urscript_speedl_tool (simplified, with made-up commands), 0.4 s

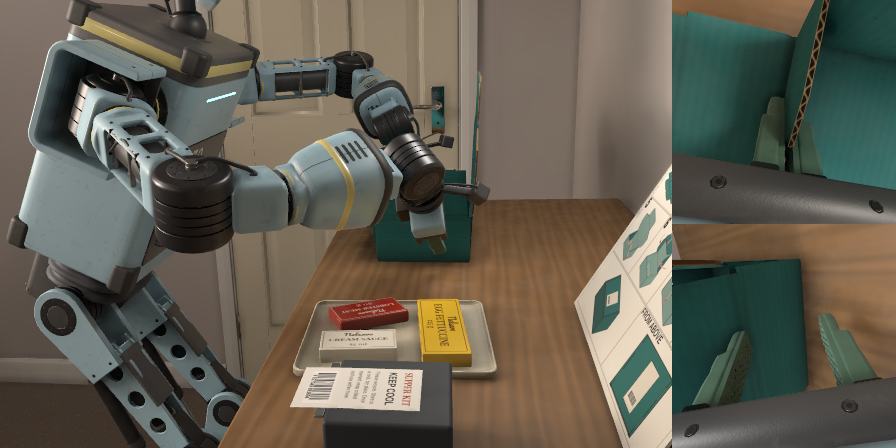R 151 316 1103, 26 65 71, 0 74 -67, 56. L 194 372 1396, 42 90 -8, -19 0 -98, 3. Base. Camera 390, -1 26 97, 100 5 0

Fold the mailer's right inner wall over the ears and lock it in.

right: speedl(in_tool([-0.005, -0.102, 0.056, -0.28, 0.04, -0.03]), a=5)
right: rq_move(111)
left: speedl(in_tool([0.000, 0.000, 0.000, 0.00, 0.00, 0.00]), a=5)
left: rq_move(255)
set_base([0.000, 0.000, 0.000])
